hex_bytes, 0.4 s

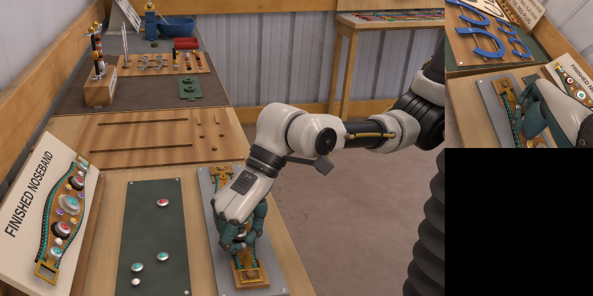R 31 481 558, -2 100 -2, -74 -3 -67, 3, tips 18 34 106, 19 58 108, 6 45 65, -10 42 57, -22 42 52. Base. Camera 498, 0 46 89, 100 0 0

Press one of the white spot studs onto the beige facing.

800800800800800800FFF80080080080080080080080080080280180E7FB7F380B800800800
